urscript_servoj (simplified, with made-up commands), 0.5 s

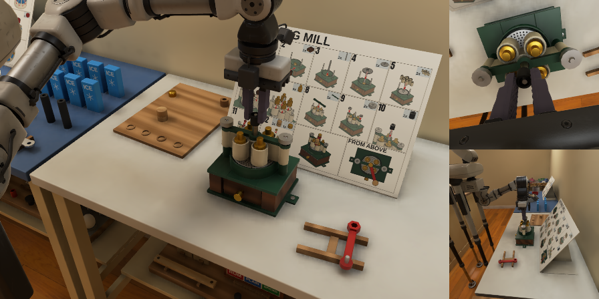R joints -6 109 79 96 70 98 96, 589 -356 186, 0 0 -100, -17 -99 0, 18. Torso joints 605. Base. Camera -114 -543 645, 75 27 -60, 33 -95 -1
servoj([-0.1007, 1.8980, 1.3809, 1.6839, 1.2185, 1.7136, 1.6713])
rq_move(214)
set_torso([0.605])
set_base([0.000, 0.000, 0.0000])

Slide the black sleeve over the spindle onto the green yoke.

servoj([-0.1035, 1.8823, 1.3966, 1.7004, 1.2350, 1.6956, 1.6653])
rq_move(254)
